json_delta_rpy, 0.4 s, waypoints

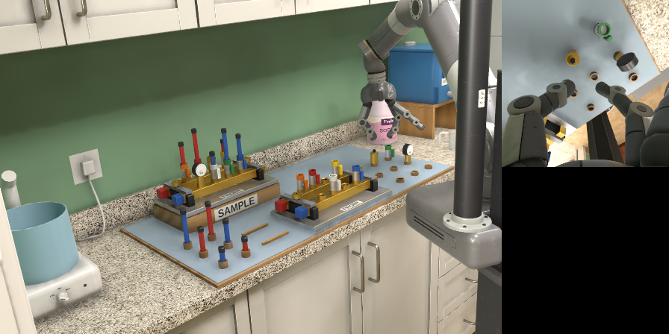R 673 -54 1017, -4 -7 -100, -34 -94 7, 31, tips 0 -28 175, 30 122 159, 0 26 178, -30 124 157. Camera -887 789 1502, 92 -23 -31, -27 -96 -9

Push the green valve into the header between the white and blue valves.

{"arm": {"position": {"x": 59.7, "y": -57.0, "z": -24.9}, "rotation": {"roll": 0.7, "pitch": -1.1, "yaw": -0.5}, "thumb": {"thumb_x": 0.0, "thumb_y": -0.4, "thumb_z": 0.1}, "index": {"index_x": 0.0, "index_y": 1.9, "index_z": -2.1}, "middle": {"middle_x": 0.0, "middle_y": 0.7, "middle_z": -0.7}, "ring": {"ring_x": 0.0, "ring_y": 0.3, "ring_z": -0.3}}}
